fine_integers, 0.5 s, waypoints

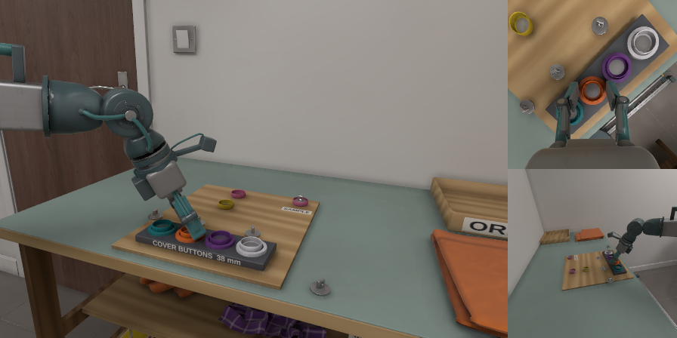R 484 483 49, 29 32 -90, 74 -67 0, 47. Camera 768 -1 320, -31 91 -28, 94 33 3
48374,48328,4853,-26508,-11742,-5986,4707

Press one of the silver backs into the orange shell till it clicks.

48121,48458,5791,-26349,-12019,-5937,4771
